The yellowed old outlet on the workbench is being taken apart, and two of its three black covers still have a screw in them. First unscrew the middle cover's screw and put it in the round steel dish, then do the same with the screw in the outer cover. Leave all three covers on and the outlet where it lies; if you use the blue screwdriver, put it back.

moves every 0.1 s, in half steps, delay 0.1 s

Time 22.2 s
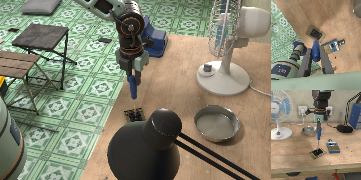C543 R486653415500600500585500448019e412535405

R501508498
hold
hold
hold
R498514499
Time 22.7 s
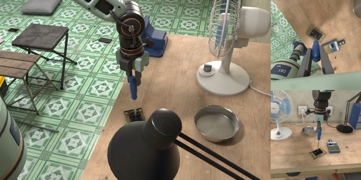C543 R486654415500600501585500447019e413535405

R498520499498492499500
R497522501498450499500e511508481
R496522500499402502500e512508463
R494522499499362502500e513508450
R492522498500344500500e514510443
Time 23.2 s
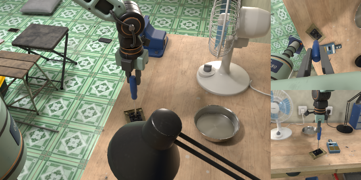C543 R486654415500600500597500474019e413535403

R493522496500336500500
R493522496500334500500
R496522495500334500500
R497522494500334500500
R497522494500334500500e516520436
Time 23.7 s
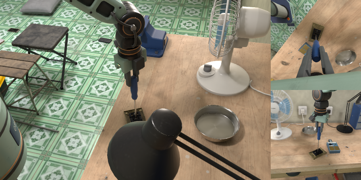C543 R485654415500600500559500581019e414536390

R497522494500332500500e517524431
R500522493502332501500
R500522493502332501500
R501522494501334503500
R503522495499334502500e521538436
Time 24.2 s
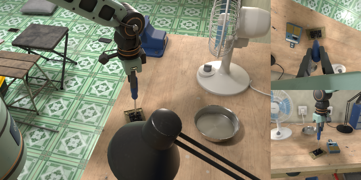C543 R485654414500600500462500592019e416539380

R505522496499334502500
R505522496500334500500
R505522496502334501500
R506522497502334501500e523552437
R505522499500334500500e524556438
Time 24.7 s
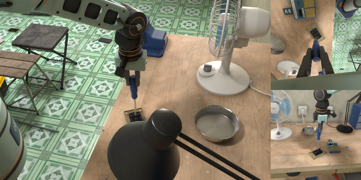C543 R485654413500600500400500506019e418545368

R506522501500334500500e523558440
R506522501500334500500e523560444
R505522503500334500500
R505522503502332501500
R502522504502332501500
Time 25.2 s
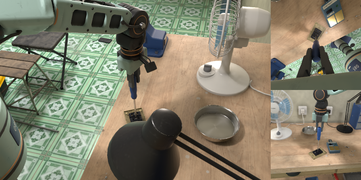C543 R486654414500600499451500413019e422554357

R501522505502334501500e519562455
R500522504500342500500e517560459
R501522503501384498500
R500522500503432499500
hold
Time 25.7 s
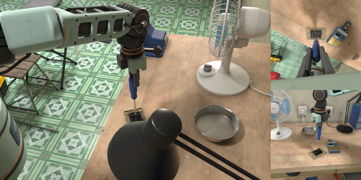C543 R486654415500600499548500412019e425564350

hold
R500522500500496500500
hold
hold
hold
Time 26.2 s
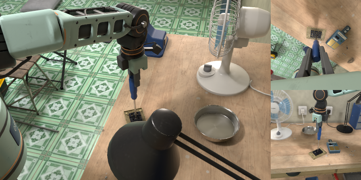C543 R486654415500600500554500416019e425565349

R501522498501520498500
R501520498501536498500
R501510498500536500500
R500500500500524500500
R500494500
R500488500500512500500
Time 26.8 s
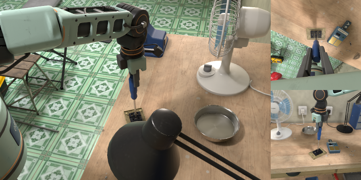C543 R487654414500600500540500408019e425563350

R499488497501550498500
R500490496500596500500e489468519
R499496495500634500500e487460527
R499498495500650500500
R497498494498656499500
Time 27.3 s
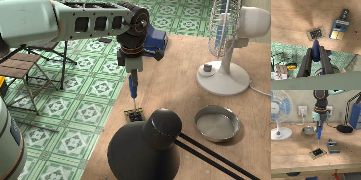C543 R487652414500600500489500401019e422557354

R496498495498658499500e484450544
R496498495500658500500
R495498497500658500500
R495498497500658500500
R493498500500660500500e483458553
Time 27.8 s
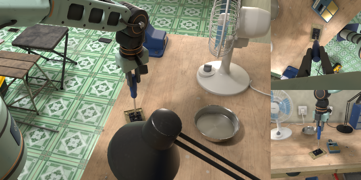C543 R486652413500600500412500452019e420549361

R493498500500660500500
R493498500500660500500
R495498501500658500500
R495498504498658499500e488470558
R497498505498658499500
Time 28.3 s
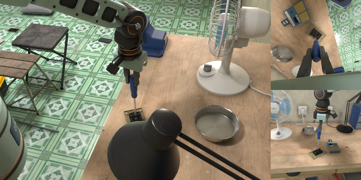C543 R485652413500600500424500565019e416540375

R497498505500658500500
R499498506500658500500
R499498506500658500500
R501498505500660500500e491486555
R502498504500660500500
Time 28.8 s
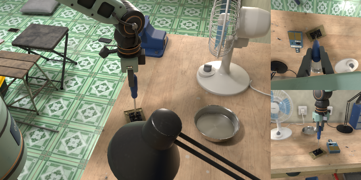C543 R484652414500600500511500599019e414536384

R502498504500660500500
R505498503498658499500
R505498503498658499500e495496553
R505498503498658499500
R504500500500658500500
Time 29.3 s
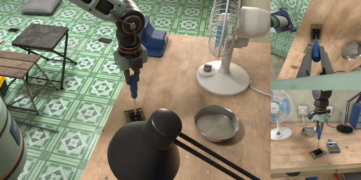C543 R485652415500600500597500526019e413535397

R505498499500650500500
R503500499500610500500
R503502499498564499500
R501508498
R500514500
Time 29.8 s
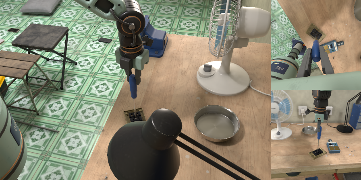C543 R486652415500600500587500451019e412535403

R498512499500502500500
hold
R498506499
hold
hold
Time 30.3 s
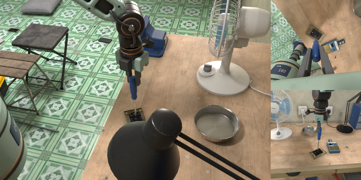C543 R486654415500600500585500447019e412535404

R500510500
R500514500500492500500
R499516502500450500500
R496516502500400500500e511506460
R495516501502360501500
R494516499502342501500
R493516496502336501500
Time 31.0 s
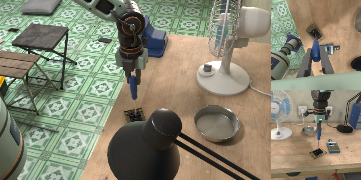C543 R486654415500600499599500484019e413535400

R493516496502334501500
R493516496500332500500e512514435
R494516494502332501500
R497516494502332501500
R498516492502334501500
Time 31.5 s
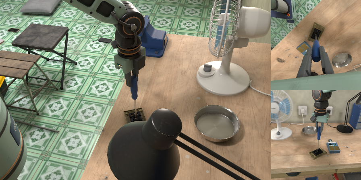C543 R485654415500600499558500581019e414536389

R500516493500334500500
R500516493500334500500e517528434
R501516494500332500500e518534432
R504516493500332500500e521538431
R506516494500332500500e520542433
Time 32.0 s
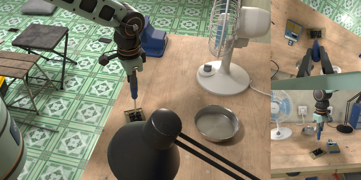C543 R484654414500600500452500588019e416540377

R507516495500334500500e521544436
R506516497500334500500e523548437
R508516498500334500500e522552439
R507516500500332500500
R506516501500332500500
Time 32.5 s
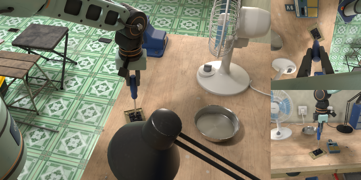C543 R485654413500600500400500495019e419547365

R506516501502332501500
R505516503502334501500e521560447
R502516504502334501500e520562449
R502516504502334501500e519562451
R500516504502332501500e518562457
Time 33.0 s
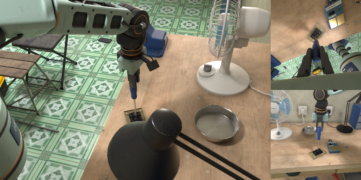C543 R486653414500600499472499404019e423559354

R500516504502340501500e516558461
R501516503502382501500
hold
R500516500
R500516500501490498500
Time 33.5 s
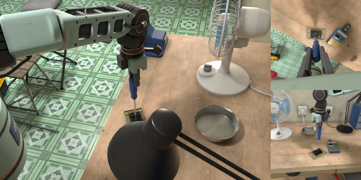C543 R486653415500600500550500414019e425565349

hold
hold
hold
R501516498500518500500
R501516498501536498500
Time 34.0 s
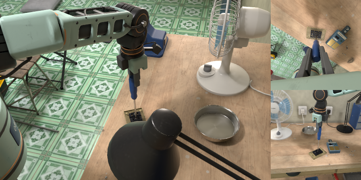C543 R486653415500600500553500415019e425565349

R501508498501538498500
R501500498
R501494498
R501490498500510500500
R501488498500548500500e494484506
